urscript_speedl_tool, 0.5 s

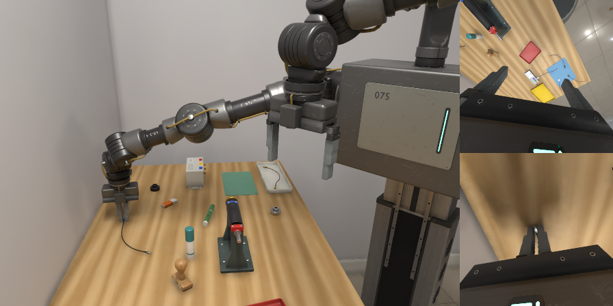R -357 623 1020, 0 100 0, 98 0 20, 8. L 127 248 599, 0 100 0, 71 0 -71, 110. Base. Camera 635, 0 36 93, 100 0 0

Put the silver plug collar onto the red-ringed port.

speedl(in_tool([0.014, 0.033, -0.044, 0.09, -0.08, 0.01]), a=5) # right
rq_move(255) # right
speedl(in_tool([0.000, 0.000, 0.000, 0.00, 0.00, 0.00]), a=5) # left
rq_move(0) # left
set_base([0.000, 0.000, 0.000])
